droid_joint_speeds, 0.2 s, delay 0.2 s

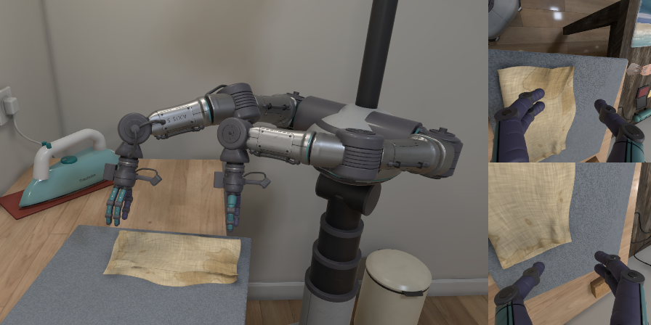R joints 110 -8 -50 45 -109 65 111, 524 -224 957, 39 17 -91, 73 55 41, 51, tips 0 -32 96, 8 30 97, -8 31 97. L joints 101 -13 85 60 81 97 108, 390 -55 957, 32 25 -91, 73 55 41, 51, tips 0 31 96, 8 -31 97, -8 -30 97. Torso joints 286. Camera 870 362 1386, -70 -57 -42, -65 76 5

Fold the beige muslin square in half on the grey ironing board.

[0.14, -0.02, -0.02, 0.22, 0.00, 0.04, -0.15, 0.16, 0.000, 0.000, 0.000, 0.000, 0.000, 0.000, 0.000, 0.000, 0.000, 0.04, -0.05, 0.04, 0.00, 0.03, 0.05, 0.04, 0.16, 0.000, 0.000, 0.000, 0.000, 0.000, 0.000, 0.000, 0.000, 0.000, 0.000]
